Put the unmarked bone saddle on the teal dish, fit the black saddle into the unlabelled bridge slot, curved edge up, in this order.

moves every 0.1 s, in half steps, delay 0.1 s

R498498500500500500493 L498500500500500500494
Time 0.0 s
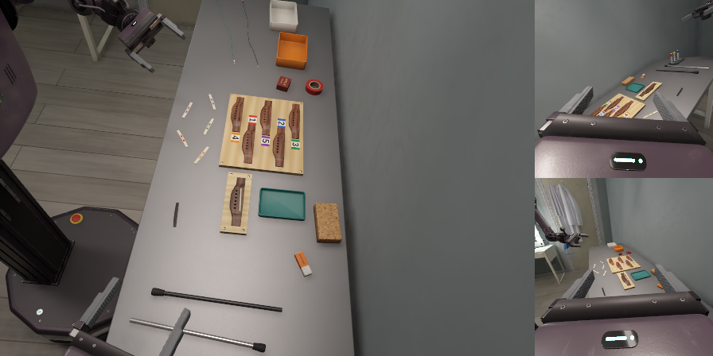C555 R467642288536507593593497464110e362625244 L447656448576507435439542433110e368580499

R496508511498498500500 L505504491500502502500
R494522527492496501480 L518512475503506506481
R491540548488492502500 L534522456506512511500
R490558564484490503478 L545532440508518515470
R489564573480490503500 L550536433509520517500
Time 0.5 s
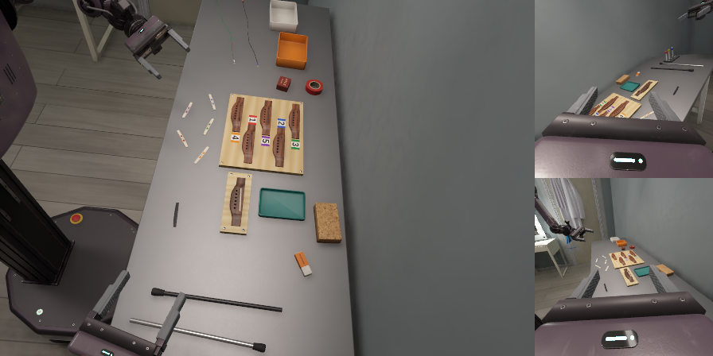C555 R466649296532513594595496469084e363623243 L453659440571514431432540439087e369581500

R489562571481490505500e528488498 L550534433509518517500
R487564569481488505486e535516505 L550534433509518517487
R485568573480488503500e540540510 L554536431511520518500
R486570577478488503485 L555538426511520520487
R486570579479486505500 L555538426511520520500
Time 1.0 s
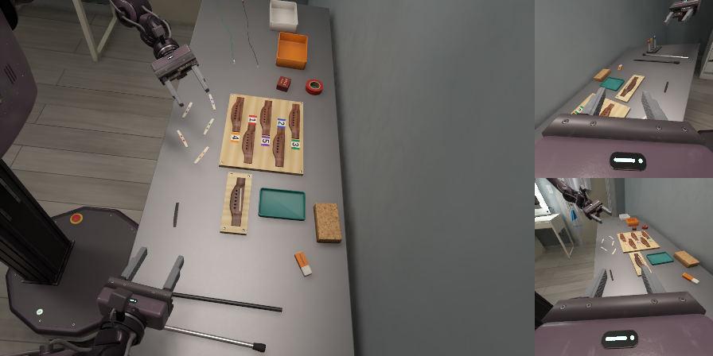C555 R463670318519533592598495481048e374627245 L470671418551532420414531458053e379603504

R486570577479486505487 L555538428509522519486
R488572577478488503500 L555538428509522519500
R488574575478488503493 L555540426511520520490
R487576571481488505500 L551542427511520520500
R488576567481488505500 L549548427511520518494
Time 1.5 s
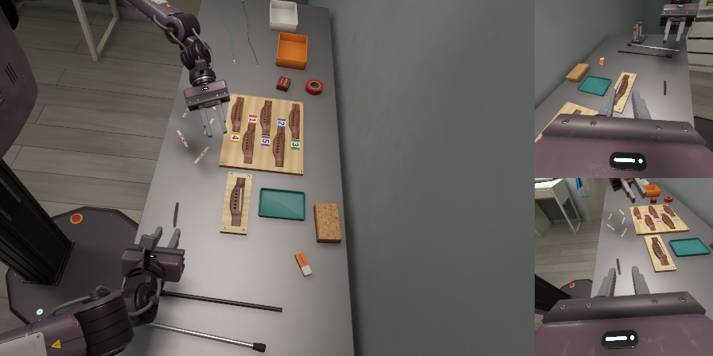C555 R461691340506551586600497494028e387641253 L486682398527546415404517479029e401633493

R489578560482490503500 L548554432511520517500
R490570554484492503500 L544558436511518517500
R491556542488494502500 L541562441508516515500
R492536526492496501497 L537558450508514513500
R494516511496498501500 L527546463506512509500
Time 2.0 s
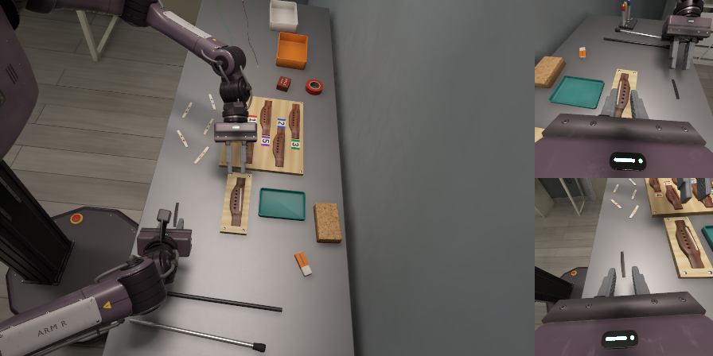C555 R459708353498562579600500502028e396649262 L499699381504555417400503497023e428639468

L517530477505506505500
L507514491
hold
L496498503500500500500
hold
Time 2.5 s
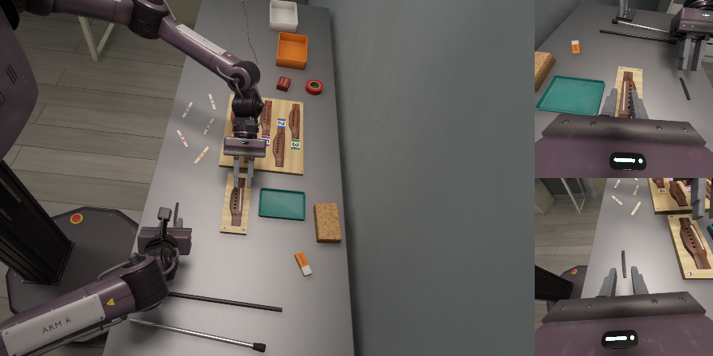C555 R459708353498562578600500502025e397649262 L501703378500557418400500500023e433638461

L498498500
hold
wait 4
R498498500 L494496501
hold
hold
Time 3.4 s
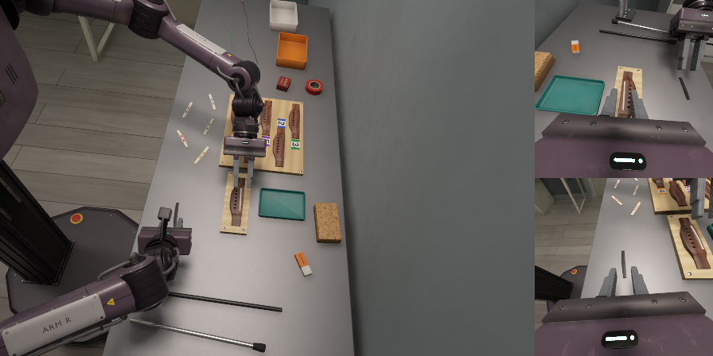C555 R459708353498562578600500502025e397649262 L501703378500557418400500500023e433638462

L498498500
hold
R497502505 L497504496
R496512513 L496516488
R497522519500498500500 L495524483
R497524519 L497524482
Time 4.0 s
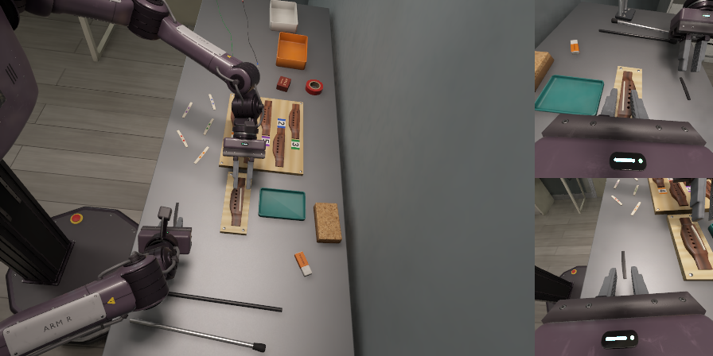C555 R459710355498562578600500502025e398651264 L501705376500557418400500500023e433640459

R498518512 L498520488
R497514507 L497516496
R496510503 L496510499
hold
R498500500
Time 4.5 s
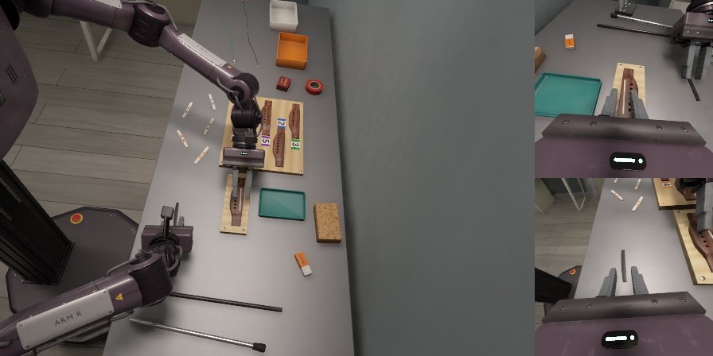C555 R459715357497562578600500503025e398652266 L501710374500557418400500500023e434641456

hold
hold
R498500500500500498475 L496500501500500500477
hold
hold
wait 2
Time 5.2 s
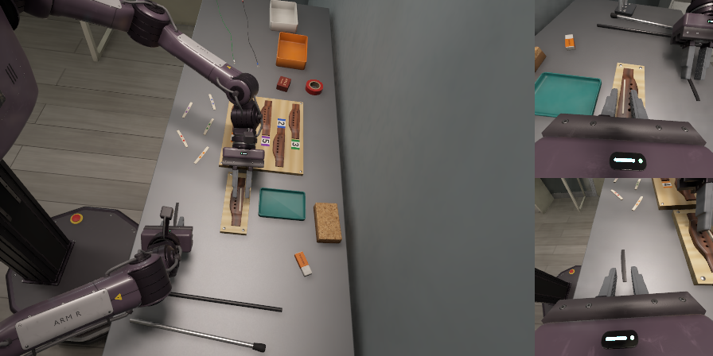C555 R458715357498562578600500503017e398652266 L500710374500557418400500500009e434641457

R502500500
hold
hold
R498494500 L498496498
R498482500 L498486498
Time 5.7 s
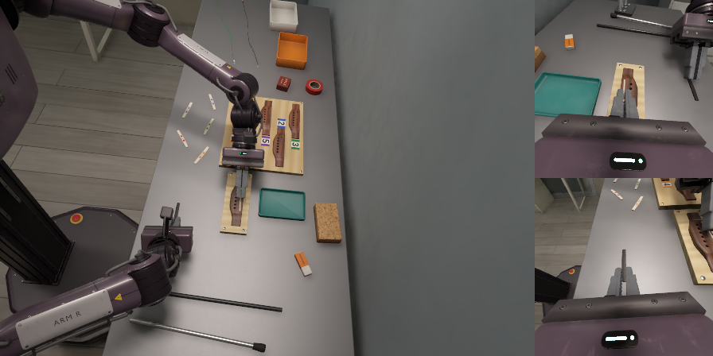C555 R459715357498562578600499503007e398652266 L500710374500557418400500500002e434641457

R500464500499500504500 L500472500500498500500
R502446502500504510500 L508458501500494498500
R507444503503508516500 L520460501500486500500
R511462504502510524500 L540476500500474500500
R515480506503514532500 L554494497500466500500
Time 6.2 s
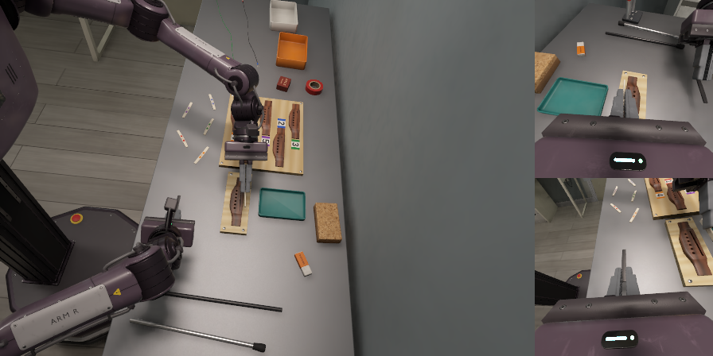C555 R460704358494561579599512498007e401650265 L506702374510557419401500488002e432640460

R517484505503516534500 L559500499498464500500
R517484505503514532500 L559498501500464498500
R515484506503514532500 L557498503500462498500
R515484506501514532500e533488517 L557498503500462498500
R515484506501514532500e534480511 L553502504500464500500
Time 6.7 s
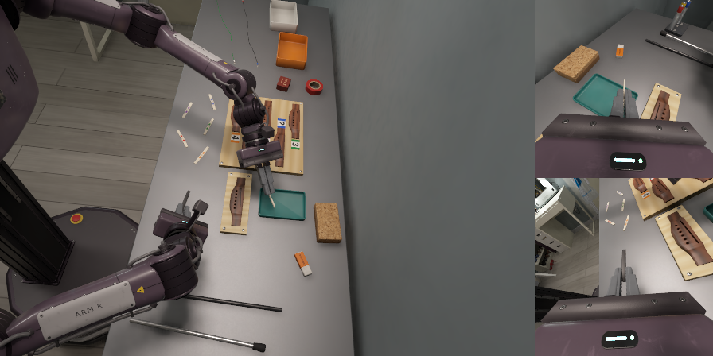C555 R465700359486556582589543485007e408649270 L523702374537557426411500455002e431645458

R517484505503516532500e532480511 L545510501500470500500
R517484505503516532500e529482514 L527530502500482500500
R517484505503514532500e529482516 L508536501
R515484506501514532500e529482516 L500520502502498498500
R515484506501514530500e525486516
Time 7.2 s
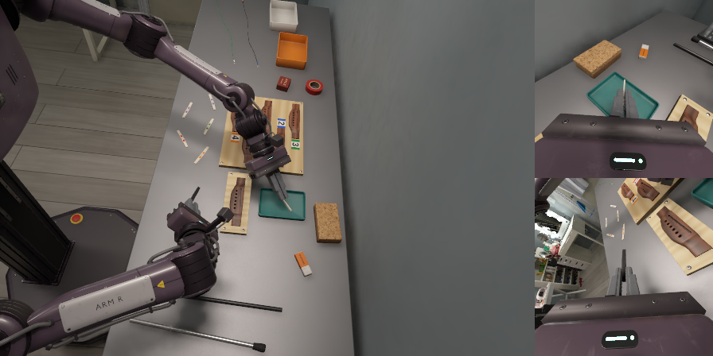C555 R470696360482549585571567476007e414645272 L530709374547557433418500443002e431648453

R515482506503516530500e527488516
R517484505503516532500e525484516
R517484505503514532500e526486520
R515486504502512528500e521490519
R511488504501510522500e516492514
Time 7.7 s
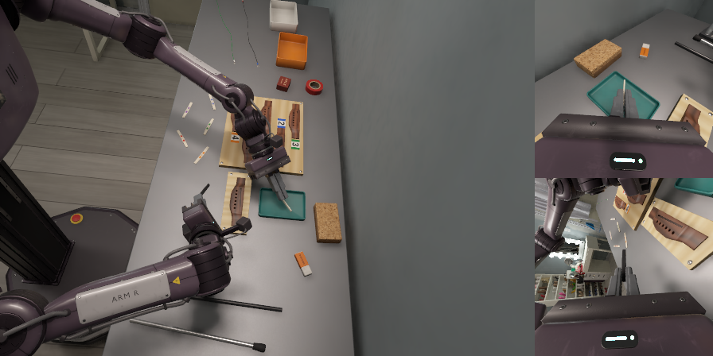C555 R476692361480541589541586470007e421641276 L530709374548557433418501442002e431648453

R507492503500508514500e512492510
L496496501
hold
R496498501
hold
L498504500
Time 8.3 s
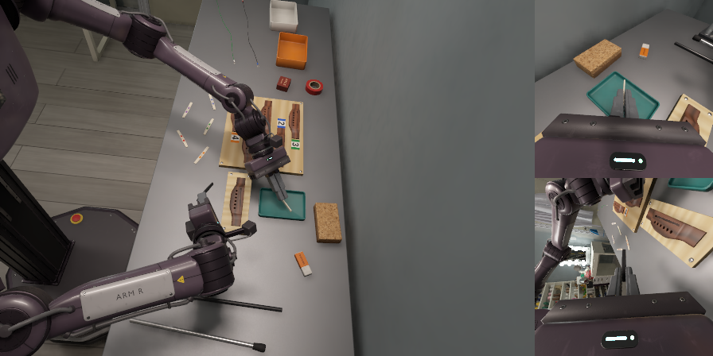C555 R477691362481539590534589469007e421640277 L530708374548557433418501442002e431648453

L498516500498500500500
L498522500
L498518500
L496510501500500500518
L496502501
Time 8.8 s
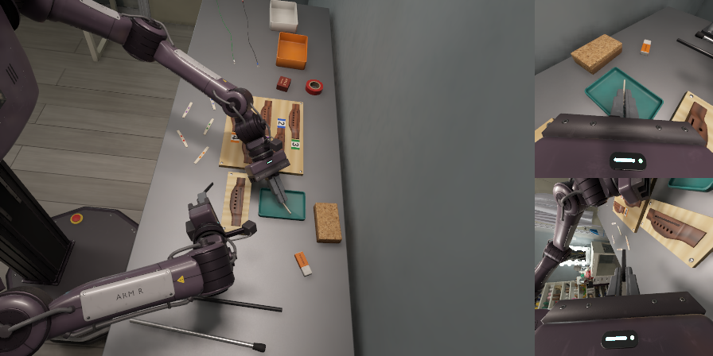C555 R477691362481539590535589469007e421640277 L530713374547556432418500442002e431649451

hold
hold
hold
hold
L496490503
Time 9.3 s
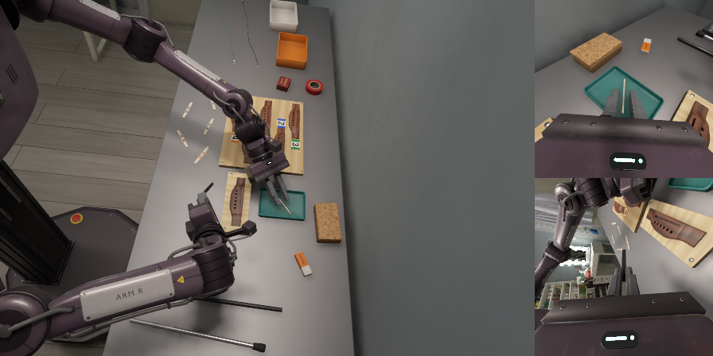C555 R477691362481539590534589469007e421640277 L530713374547557433418500442020e431649451

L493470505
L483452509500506498500
L463446510499516492500
L449450508498524488500
L438462506496530486500
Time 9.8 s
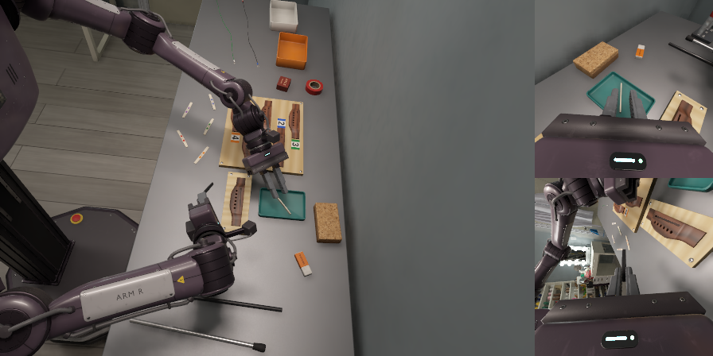C555 R477691362481539590535589469007e421640276 L524703376544555429414503449020e428647461

L438470502496534485500
L436476502495534483500
L436474502495534483503
L434476504496534485500
L436474504496534485500
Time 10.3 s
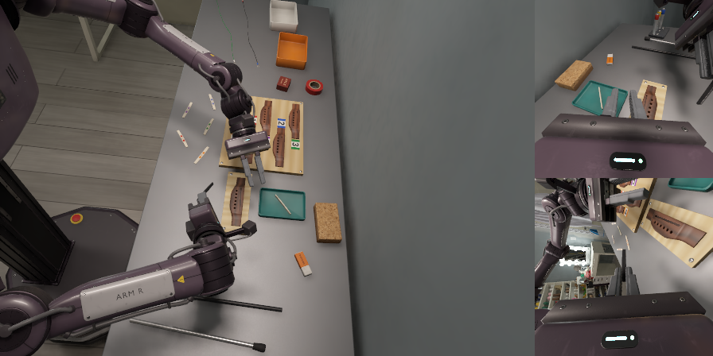C555 R477691362481539590535589469007e421640277 L507696377528546416404516477020e422643472

L436474504497534484500
L434474504497534482500
L436474504495534483500
L436476504496534485500
L438476502496532485500
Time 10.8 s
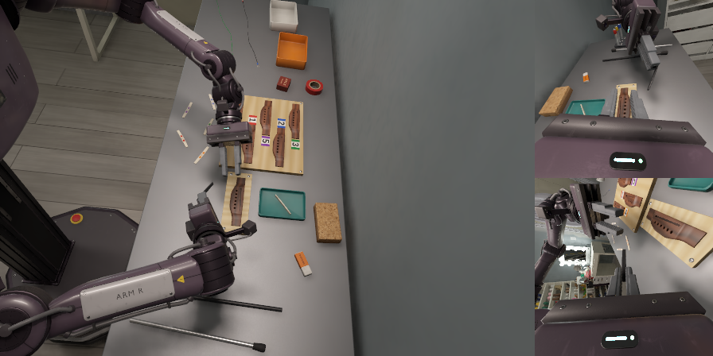C555 R477691362481539590535589469007e421640277 L490689378506540409405531507023e420638478

L442482493498530486500
L454490479498526488500
L468496467498522490500e527490481
L475502457499518492500e533488477
L484504462499512494500e527490477
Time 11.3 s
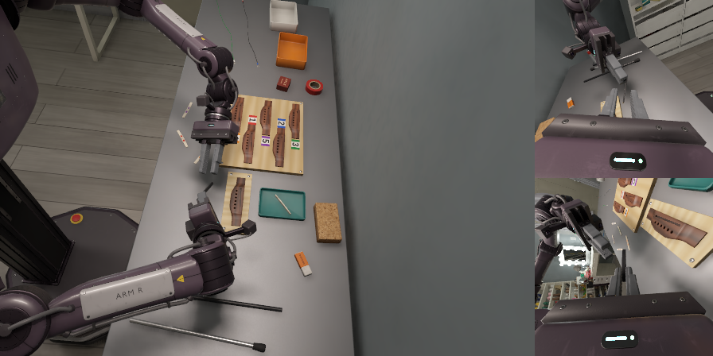C555 R477691362481539590535589469007e421641276 L478686374488538408414542529023e424634477

L491502479
hold
hold
hold
L499502496498502500497
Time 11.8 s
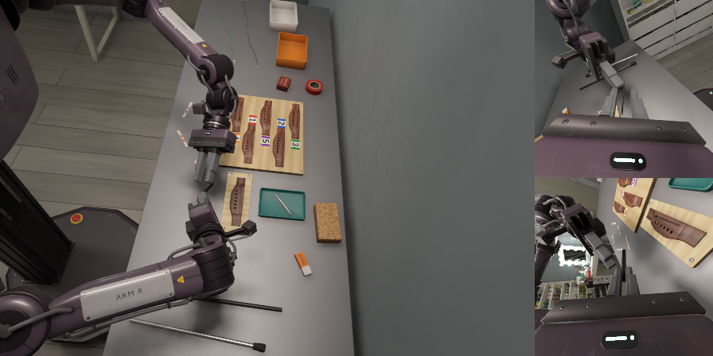C555 R477691362481539590535588469007e421641276 L476687370485538409416544532023e425634476

L498508490496502501495e512500486
L498508488496502501500e514498486
L498508490496502501495e512500486
L498508490496502501500e512502484
L498506490496502501500e512502484
